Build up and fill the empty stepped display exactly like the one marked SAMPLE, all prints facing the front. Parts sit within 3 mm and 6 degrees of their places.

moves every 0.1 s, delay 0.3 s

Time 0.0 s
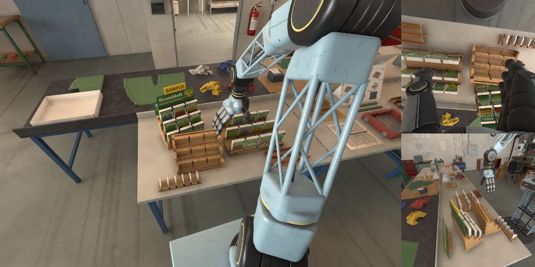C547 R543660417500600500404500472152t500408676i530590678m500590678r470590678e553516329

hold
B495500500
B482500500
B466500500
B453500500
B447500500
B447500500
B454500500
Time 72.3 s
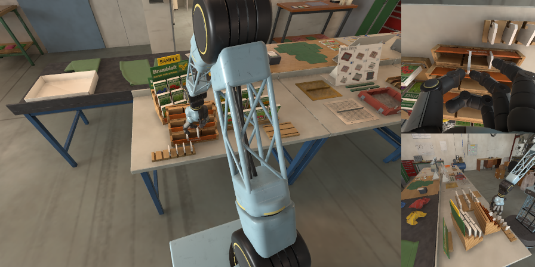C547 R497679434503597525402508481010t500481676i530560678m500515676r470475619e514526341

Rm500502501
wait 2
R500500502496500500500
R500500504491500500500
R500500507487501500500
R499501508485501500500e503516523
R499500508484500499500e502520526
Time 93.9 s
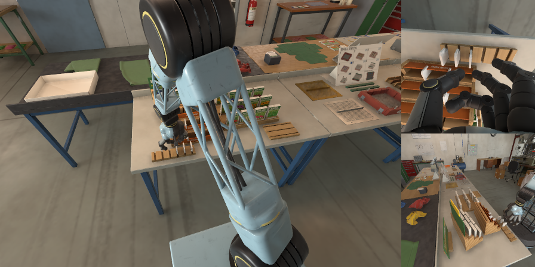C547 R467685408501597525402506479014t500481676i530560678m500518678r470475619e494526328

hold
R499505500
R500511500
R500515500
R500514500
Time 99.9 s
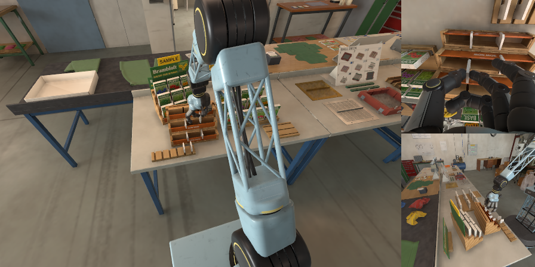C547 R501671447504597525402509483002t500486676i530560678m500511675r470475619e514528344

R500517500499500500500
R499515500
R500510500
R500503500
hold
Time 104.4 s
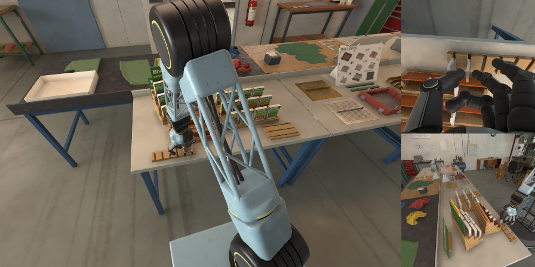C547 R477696410500597524402505479015t500481676i530560678m500519678r470475619e496530337

Rt500504500m500494498
hold
Rm500494498
Rm500494497
Rm500494497
Rt500501500m500494497
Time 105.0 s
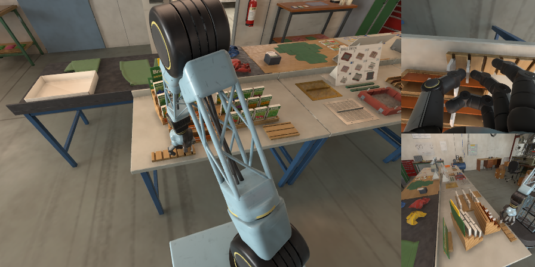C547 R477696410500597524402505479006t500484676i530560678m500513676r470475619e496530337

Rt500502499m500494497
Rt500503499m500494497
Rt500504499
Rt500505499
Rt500506499
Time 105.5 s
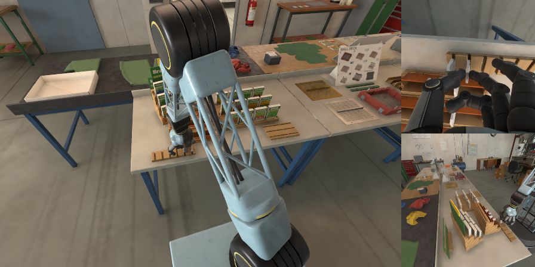C547 R477696410500597524402505479003t500484676i530560678m500510674r470475619e496530337

hold
R500498500
R500486500
R501471502
R501457508
R502451516
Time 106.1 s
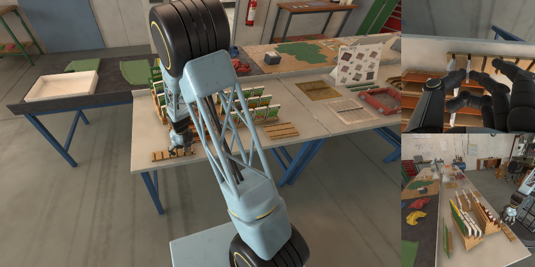C547 R477696410500597524402505479002t500486676i530560678m500511674r470475619e496530337

R503451527
R504455535500500499500e512493493
R505461543
R503465546500501499500
R505466549
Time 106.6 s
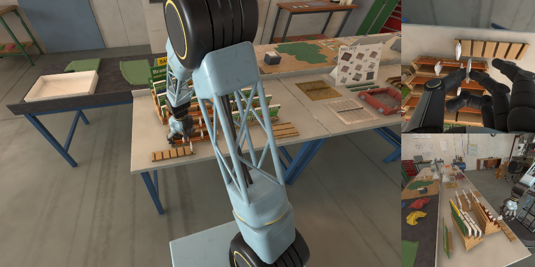C547 R478673419500597525402505479002t500486677i530560678m500511674r470475619e506521328

R505467549501501499500
R505468548501501498500
R505472545
R504484536
R503497523
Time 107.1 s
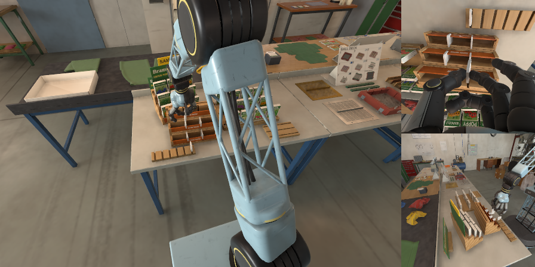C547 R481656440502597525402507480002t500486677i530560678m500511674r470475619e509523333

R501502511501501500500
hold
hold
hold
R494501499501500499500
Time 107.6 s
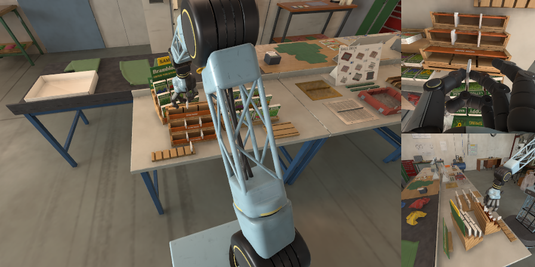C547 R482649456503597525402508481002t500486677i530560678m500511674r470475619e509527340

R488501497501500498500
R484501496500501497500
R486501496500501497500
R491502498
R497503499
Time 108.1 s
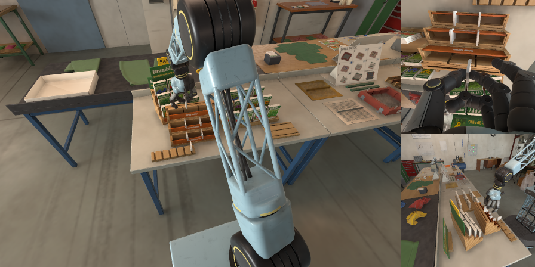C547 R480649455505596526402510482002t500486677i530560678m500511674r470475619e505528340

R500506500
R501509501
R500507500
hold
hold
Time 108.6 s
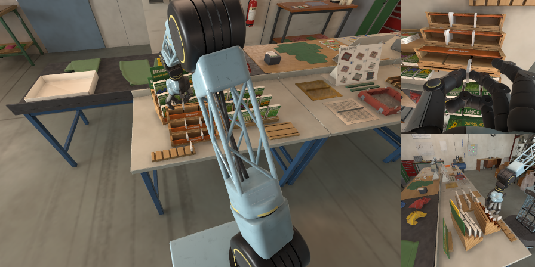C547 R476651454507596526402512483002t500486677i530560678m500511674r470475619e503529340

hold
R500507501501500500500
R500513502502500500500
R500517501
R500516500500500500500
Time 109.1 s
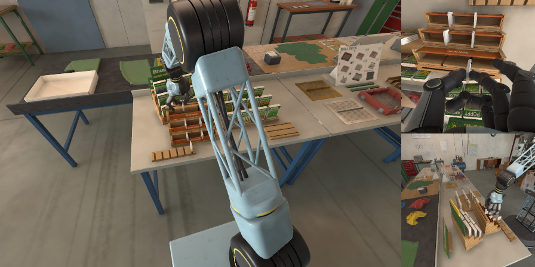C547 R476653454507596526402512483002t500486677i530560678m500511674r470475619e503530341

R500516499499500500500
R501516500
R500516500499500500500
R500514501e494506505
R500509501
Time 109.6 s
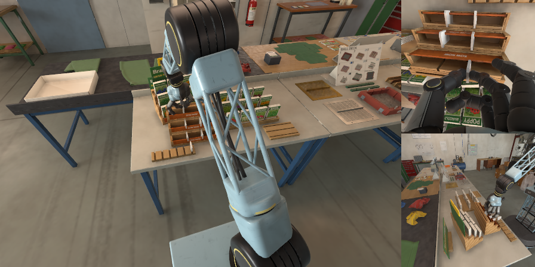C547 R476661454508596526402512483002t500486677i530560678m500511674r470475619e501533344

R500504500
hold
hold
Rt500496499m500503500
hold
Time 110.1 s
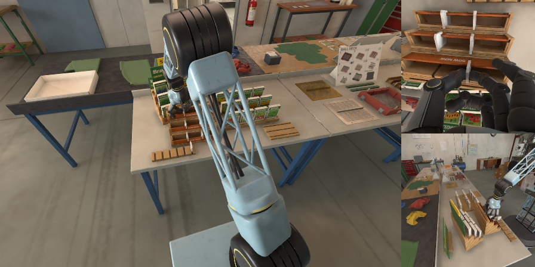C547 R476666455508596526402512483002t500486677i530560678m500510674r470475619e499535345

hold
Rt500495500m500503500
Rt500497500m500506502
Rt500499500m500504502
Rm500501501
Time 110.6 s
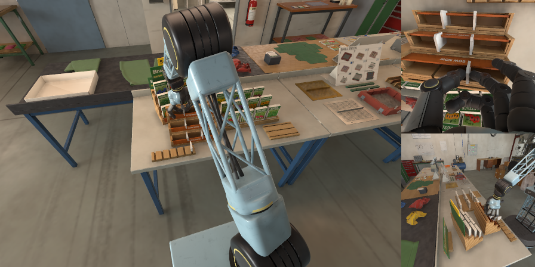C547 R476666455508596526402512483009t500482676i530560678m500514674r470475619e499535345

Rt500501500m500499501
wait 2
R500488500m500501501
R501477498
R504474486500500502500m500501501
R509485472499499504500m500501501
R512503462499499506500m500501501
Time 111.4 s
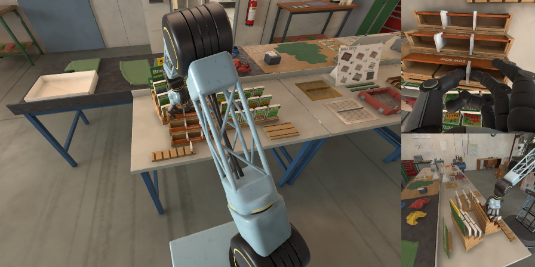C547 R476663454508596526402512482013t500481676i530560678m500517677r470475619e500533343

R513519460498499506500
R511530459498499506500
R512532460498499506500
R512532459499499505500
R512531460499499505500
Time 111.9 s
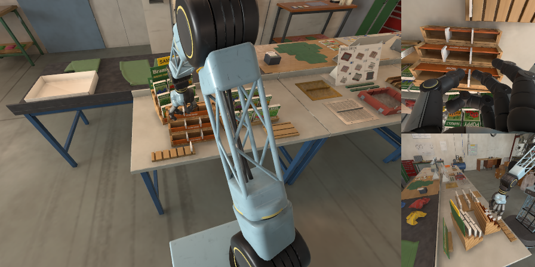C547 R481663439500597525402505481015t500481676i530560678m500519678r470475619e510524335

R512531461498499505500
R511530465498499505500
R508527475499499504500
R504522484499499503500
R502512493
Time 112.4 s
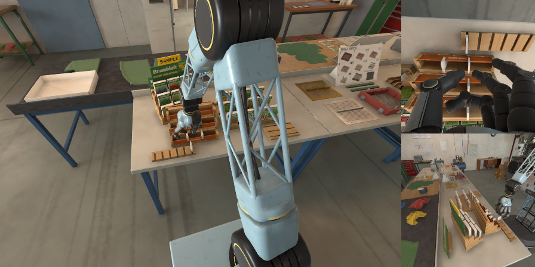C547 R486680419490597523402495479015t500481676i530560678m500519678r470475619e518522336

R501504498
hold
hold
R501505500
R501511500
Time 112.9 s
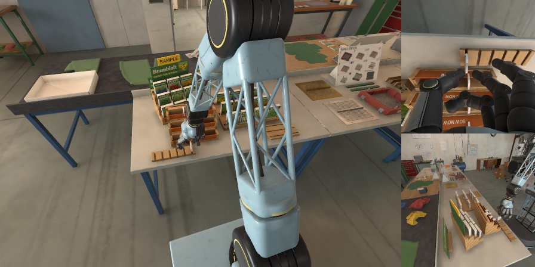C547 R488687413487597522403492478015t500481676i530560678m500519678r470475619e521523339

R500515500
R500515500500500501500
R500513500
R501512500
R500508500
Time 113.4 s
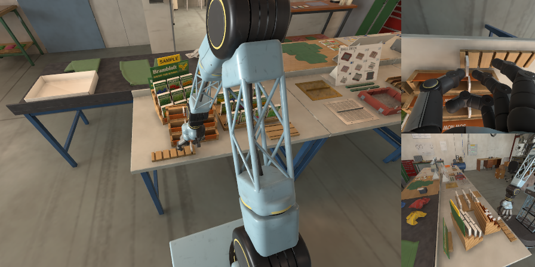C547 R488692413487597522403492478015t500481676i530560678m500519678r470475619e521526343

R500503500
hold
hold
Rt500504500m500495499
Rm500494498
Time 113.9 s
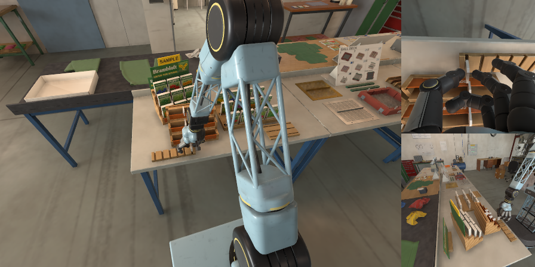C547 R488696413486597522403491478015t500481676i530560678m500519678r470475619e521528346

Rm500494498
Rt500502500m500494497
Rm500494497
Rm500494497
Rt500502500m500494497
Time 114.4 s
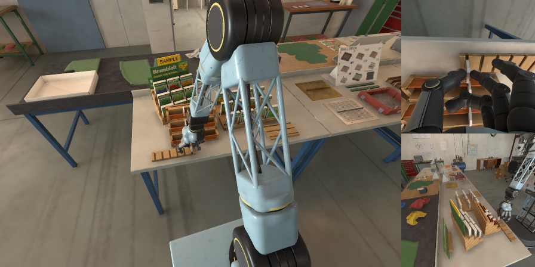C547 R488696413486597522403491478005t500484676i530560678m500512676r470475619e521528346

Rt500503500m500494497
Rt500505499
Rt500506499
Rt500506498
hold
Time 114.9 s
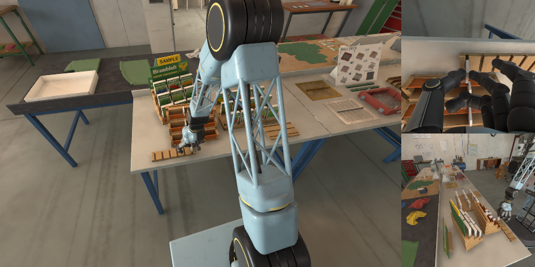C547 R488696413486597522403491478002t500484677i530560678m500510674r470475619e521528346

R500498500
R500486500
R500472501e501485478
R501457507e503480471
R501451515e505481471
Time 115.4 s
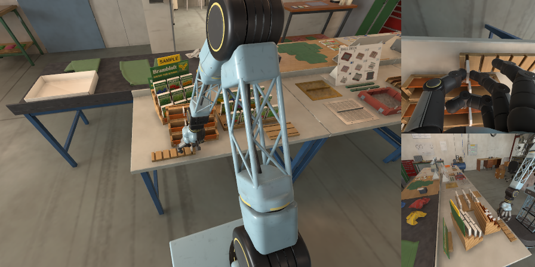C547 R488694413486597522403491478002t500486676i530560678m500511675r470475619e521527344

R502450527500501499500e505486479
R503455535499501498500e502493488
R503461543500501498500
R504465547500501498500
R505466548500501498500
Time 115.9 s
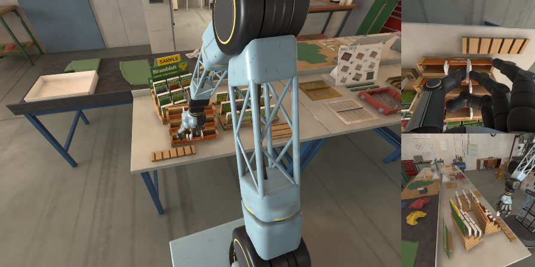C547 R489671422487597522403492479002t500486676i530560678m500511674r470475619e523519333

R505467548
R505469548501500498500
R504472545
R502484535501501499500
R502496523501501499500
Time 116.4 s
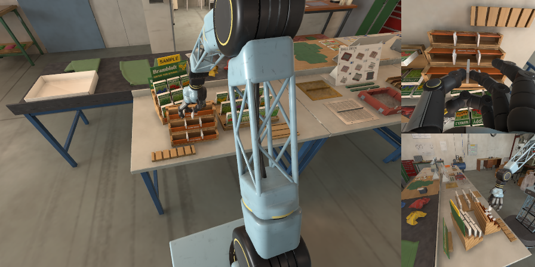C547 R492653446491597522402495480002t500486676i530560678m500511674r470475619e523522338

R502502511
R500501504
hold
hold
R506500501501500498500
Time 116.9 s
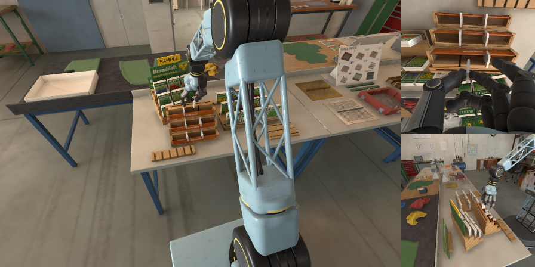C547 R493649457492597523402497481002t500486676i530560678m500511674r470475619e522526343

R512500502501501496500
R514500502502501496500
R513501502502501496500
R508501501
R503502501
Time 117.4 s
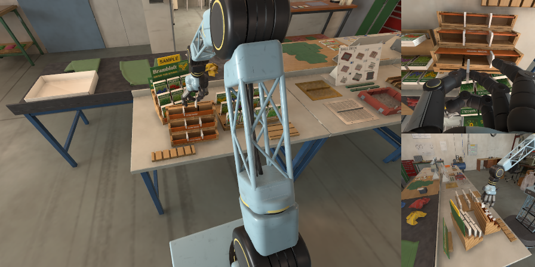C547 R496650458496597525402501482002t500486676i530560678m500511674r470475619e522526343

R501506501
R501508500
R500507500
hold
hold
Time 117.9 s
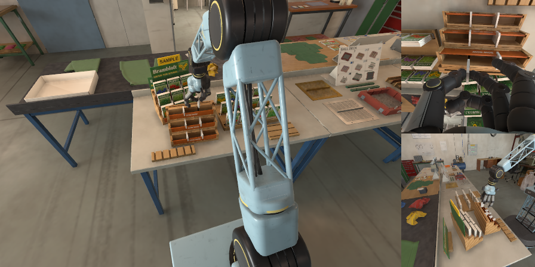C547 R499651459498597526402503482002t500486676i530560678m500511674r470475619e521526343

hold
R500506501501500500500
R500513502
R500517501
R500516500
R500515498499500500500
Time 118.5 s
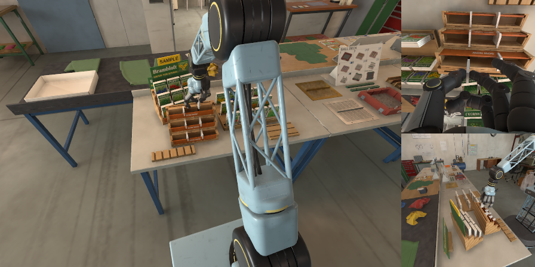C547 R499654459498596526402503482002t500486676i530560678m500511674r470475619e520527345

R500516499
R500517500
R500515501
R500509501
hold
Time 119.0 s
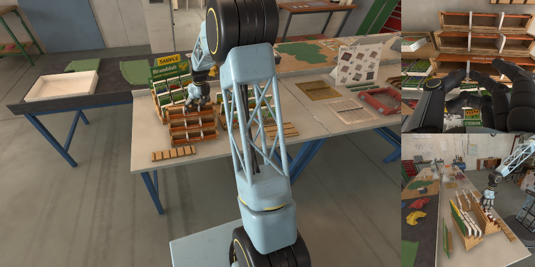C547 R499663459498597525402503482002t500486676i530560678m500511674r470475619e520530349

hold
hold
Rt500496499m500503499
hold
hold
Rt500495500m500503500
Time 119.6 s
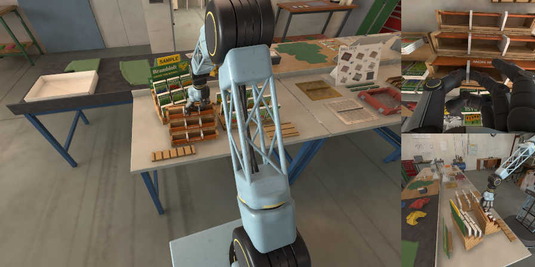C547 R499666459498597525402503482002t500486676i530560678m500511674r470475619e519531350

Rt500497500m500505502
Rt500499500m500502501
Rm500500501
Rm500499501
Rt500501500
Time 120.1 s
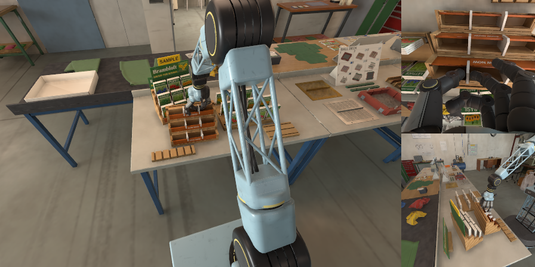C547 R499666459498597525402503482013t500480676i530560678m500516674r470475619e519531350

Rm500500501
Rm500501501
Rm500501501
R500498500m500501501
R500487500m500501501e498495494
R500473500m500501501e499491488
R500459500m500501501
R501451499m500501501
R501446500
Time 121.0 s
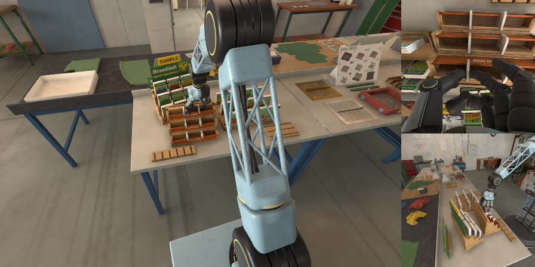C547 R498661459498597526402503482014t500481675i530560678m500518677r470475619e519530347

R500444500
R500446500
R500450501
R500459501
R500470501
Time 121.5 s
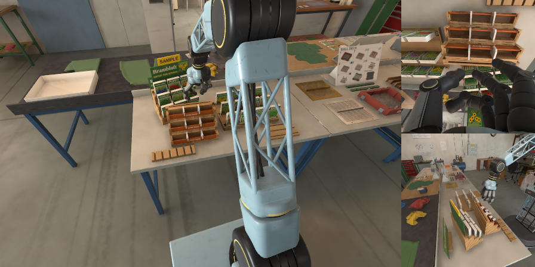C547 R499634459498597526402503482015t500481675i530560678m500519678r470475619e522522337

R500485500
hold
R500500500
hold
hold
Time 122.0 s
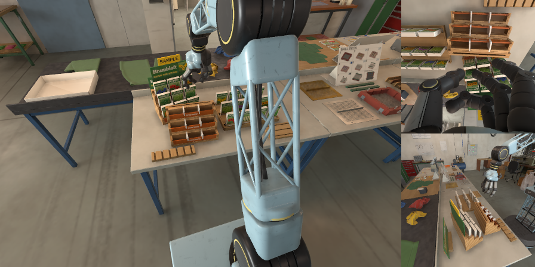C547 R499621459498597525402503482015t500481675i530560678m500519678r470475619e524520334

B507500500
B518500500
B532500500
B545500500
B555500500
B562500499
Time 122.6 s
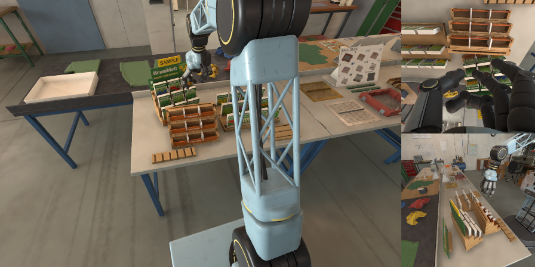C547 R498621459498597526402503482015t500481675i530560678m500519678r470475619e524519332

B566500499
B567500500
B564500500
B559500500
B551500500
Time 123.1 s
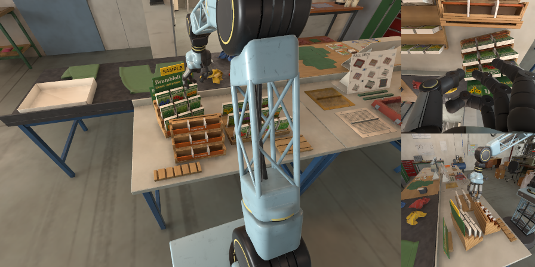C547 R499621459498597525402503482015t500481675i530560678m500519678r470475619e524520334

B540500500
B526500499
B512500500
hold
hold
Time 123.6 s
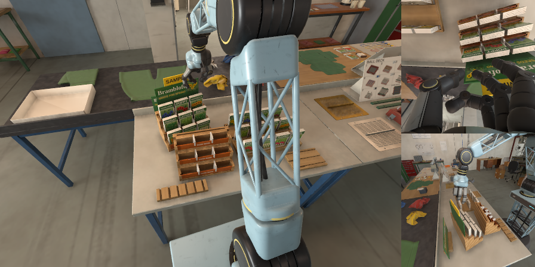C547 R499621459499597525402503482015t500481675i530560678m500519678r470475619e524520333

hold
hold
R505494497500503501500t500488500i500473500m500510500r500530547
R512491494499507501500t500486500i500475500m500512500r500549556
R525498487499512502500i500477500
